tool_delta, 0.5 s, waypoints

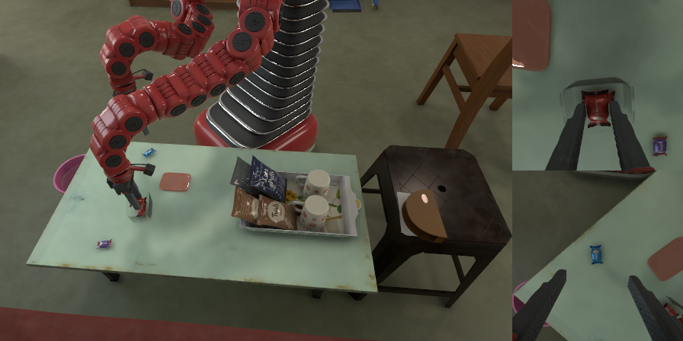R -391 721 751, -1 100 -1, 65 -1 -76, 80. L -366 810 505, 1 100 0, 16 0 -99, 30. Camera 870, 0 79 61, 100 0 0

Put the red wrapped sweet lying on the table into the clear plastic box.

R500500500 L499502532500499500494
